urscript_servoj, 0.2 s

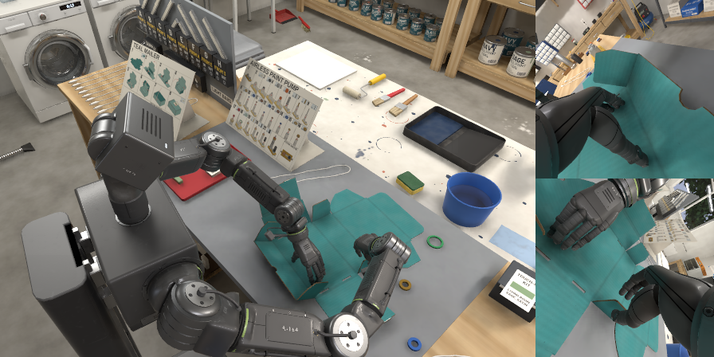R joints 60 30 -64 66 91 -59 -71, 615 -121 79, 24 0 -97, 3 100 1, 26, tips 13 20 104, 18 58 105, 3 59 105, -10 58 103, -23 60 92. L joints 68 24 -99 88 85 -37 -25, 461 -33 13, 0 1 -100, -10 100 1, 81, tips 12 10 103, 18 -88 105, 4 -89 104, -10 -90 102, -24 -88 86. Torso joints 788. Base. Camera 9 -597 1089, 36 62 -69, 86 -51 0
servoj([1.0417, 0.5287, -1.1154, 1.1530, 1.5964, -1.0340, -1.2478]) # right
rq_move(172) # right
set_thumb([0.013, 0.020, 0.104]) # right
set_index([0.018, 0.058, 0.105]) # right
set_middle([0.003, 0.059, 0.105]) # right
set_ring([-0.010, 0.058, 0.103]) # right
set_little([-0.023, 0.060, 0.092]) # right
servoj([1.1839, 0.4187, -1.7361, 1.5341, 1.4756, -0.6428, -0.4337]) # left
rq_move(0) # left
set_thumb([0.012, 0.010, 0.103]) # left
set_index([0.018, -0.088, 0.105]) # left
set_middle([0.004, -0.089, 0.104]) # left
set_ring([-0.010, -0.090, 0.102]) # left
set_little([-0.024, -0.088, 0.086]) # left
set_torso([0.788])
set_base([0.000, 0.000, 0.0000])

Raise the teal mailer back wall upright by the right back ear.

servoj([1.0301, 0.4981, -1.1107, 1.0862, 1.6020, -1.0244, -1.2986]) # right
rq_move(193) # right
set_thumb([0.012, 0.023, 0.104]) # right
set_index([0.018, 0.053, 0.105]) # right
set_middle([0.003, 0.055, 0.105]) # right
set_ring([-0.010, 0.052, 0.103]) # right
set_little([-0.023, 0.055, 0.092]) # right
servoj([1.1641, 0.3971, -1.7415, 1.4898, 1.4827, -0.6435, -0.4588]) # left
set_thumb([0.013, 0.010, 0.104]) # left
set_index([0.018, -0.089, 0.105]) # left
set_middle([0.003, -0.090, 0.105]) # left
set_little([-0.024, -0.087, 0.086]) # left
set_base([0.000, 0.000, -0.0002])
